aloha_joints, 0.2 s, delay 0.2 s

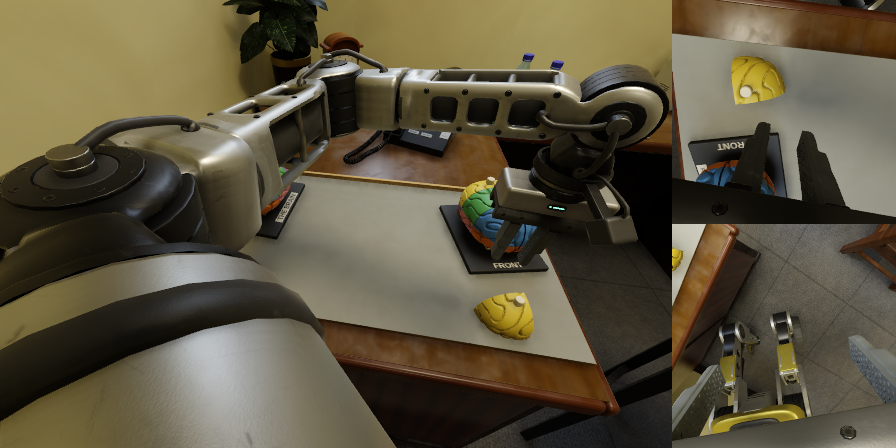R joints 136 48 -98 120 -50 98 -107, 299 -164 1103, 0 0 -100, 0 -100 0, 110. L joints 83 35 -79 100 -94 99 -78, 444 131 914, -1 1 -100, -61 79 1, 26. Torso joints 356. Base. Head 54 45. Camera 87 66 1232, 41 58 -71, 81 -58 0
[1.452, 0.615, -1.376, 1.750, -1.642, 1.719, -1.365, 0.23, 2.371, 0.841, -1.708, 2.101, -0.880, 1.705, -1.871, 1.00, 0.356, 0.000, 0.000, 0.000, 0.948, 0.784]

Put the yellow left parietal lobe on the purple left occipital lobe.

[1.400, 0.478, -1.425, 1.610, -1.722, 1.642, -1.410, 0.23, 2.371, 0.841, -1.708, 2.101, -0.879, 1.705, -1.872, 1.00, 0.356, 0.000, 0.000, 0.000, 0.948, 0.784]
